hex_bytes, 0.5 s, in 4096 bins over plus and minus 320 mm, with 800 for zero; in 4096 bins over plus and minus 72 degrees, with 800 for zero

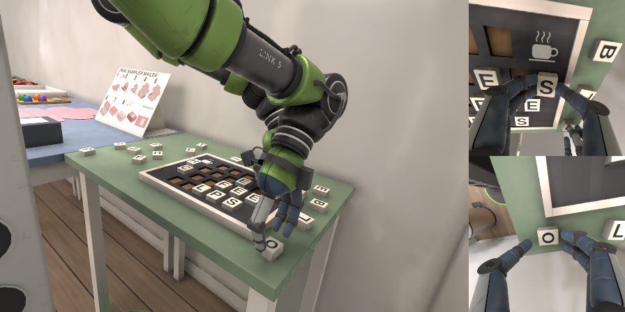R 88 254 356, 1 100 1, 66 -2 75, 45, tips 0 -32 146, 12 30 147, -12 30 147. L 122 253 533, 0 99 -13, 80 -8 -60, 25, tips 0 21 145, 12 -21 146, -12 -22 146. Base. Camera 296, 3 32 95, 100 -9 0

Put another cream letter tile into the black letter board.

800800800800800800A4F8008008008008008008008008008018048318A587E7EEEAD800800800800800800800800800800800800
